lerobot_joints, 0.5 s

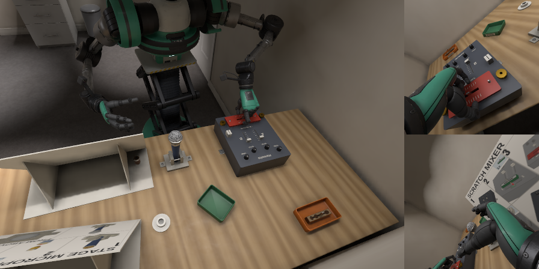R joints -37 26 32 128 142 -32 -3, 393 -299 213, 45 88 16, 89 -46 0, 96, tips 15 -12 123, 21 106 124, 4 106 125, -13 107 122, -28 104 102. L joints 84 59 -90 120 44 -59 63, 503 137 87, 1 -4 -100, -98 20 -2, 32, tips 15 -15 112, 15 -79 112, 6 -45 62, -10 -43 56, -22 -42 51. Torso joints 218. Base. Camera 978 -385 744, -54 37 -76, 48 87 8
{"right_j1.pos": -36.9, "right_j2.pos": 26.2, "right_j3.pos": 32.3, "right_j4.pos": 127.6, "right_j5.pos": 141.5, "right_j6.pos": -32.1, "right_j7.pos": -3.4, "right_grip.pos": 100, "right_thumb_x.pos": 14.9, "right_thumb_y.pos": -12.0, "right_thumb_z.pos": 123.1, "right_index_x.pos": 21.1, "right_index_y.pos": 105.6, "right_index_z.pos": 124.2, "right_middle_x.pos": 3.9, "right_middle_y.pos": 106.3, "right_middle_z.pos": 125.3, "right_ring_x.pos": -12.6, "right_ring_y.pos": 106.7, "right_ring_z.pos": 121.6, "right_little_x.pos": -28.1, "right_little_y.pos": 104.4, "right_little_z.pos": 102.2, "left_j1.pos": 84.0, "left_j2.pos": 58.8, "left_j3.pos": -90.4, "left_j4.pos": 120.2, "left_j5.pos": 44.3, "left_j6.pos": -59.1, "left_j7.pos": 62.7, "left_grip.pos": 33, "left_thumb_x.pos": 15.4, "left_thumb_y.pos": -14.8, "left_thumb_z.pos": 111.8, "left_index_x.pos": 15.1, "left_index_y.pos": -78.7, "left_index_z.pos": 112.3, "left_middle_x.pos": 6.2, "left_middle_y.pos": -44.7, "left_middle_z.pos": 62.5, "left_ring_x.pos": -10.1, "left_ring_y.pos": -42.6, "left_ring_z.pos": 56.3, "left_little_x.pos": -21.8, "left_little_y.pos": -41.6, "left_little_z.pos": 51.3, "t1.pos": 218.3, "forward.pos": 0.0, "left.pos": 0.0, "turn_left.pos": 0.0}

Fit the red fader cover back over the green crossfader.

{"right_j1.pos": -36.9, "right_j2.pos": 26.2, "right_j3.pos": 32.3, "right_j4.pos": 127.6, "right_j5.pos": 141.5, "right_j6.pos": -32.1, "right_j7.pos": -3.4, "right_grip.pos": 100, "right_thumb_x.pos": 14.9, "right_thumb_y.pos": -12.0, "right_thumb_z.pos": 123.1, "right_index_x.pos": 21.1, "right_index_y.pos": 105.6, "right_index_z.pos": 124.3, "right_middle_x.pos": 3.9, "right_middle_y.pos": 106.3, "right_middle_z.pos": 125.3, "right_ring_x.pos": -12.6, "right_ring_y.pos": 106.7, "right_ring_z.pos": 121.6, "right_little_x.pos": -28.1, "right_little_y.pos": 104.4, "right_little_z.pos": 102.2, "left_j1.pos": 83.2, "left_j2.pos": 58.6, "left_j3.pos": -90.7, "left_j4.pos": 119.8, "left_j5.pos": 43.3, "left_j6.pos": -58.5, "left_j7.pos": 63.1, "left_grip.pos": 31, "left_thumb_x.pos": 15.9, "left_thumb_y.pos": -14.3, "left_thumb_z.pos": 112.7, "left_index_x.pos": 15.1, "left_index_y.pos": -78.7, "left_index_z.pos": 113.3, "left_middle_x.pos": 6.2, "left_middle_y.pos": -44.7, "left_middle_z.pos": 62.4, "left_ring_x.pos": -10.5, "left_ring_y.pos": -42.1, "left_ring_z.pos": 56.7, "left_little_x.pos": -21.4, "left_little_y.pos": -41.6, "left_little_z.pos": 51.3, "t1.pos": 218.3, "forward.pos": 0.0, "left.pos": 0.0, "turn_left.pos": 0.0}
